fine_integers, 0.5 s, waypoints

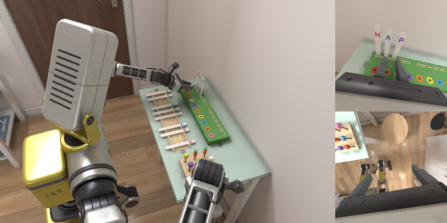R 298 -286 261, 0 0 -100, 0 -100 0, 110. L 598 385 104, 88 -5 -48, -6 -100 0, 23. Base. Camera 114 -502 947, 26 64 -72, 93 -37 1
29800,-28635,26129,-31412,23,-8,11000,59804,38464,10367,26749,-876,15875,2305,0,0,0

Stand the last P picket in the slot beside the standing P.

29803,-28627,26137,-31413,22,-9,11000,53996,43129,9307,30335,-1069,7458,2305,-10,-1,1
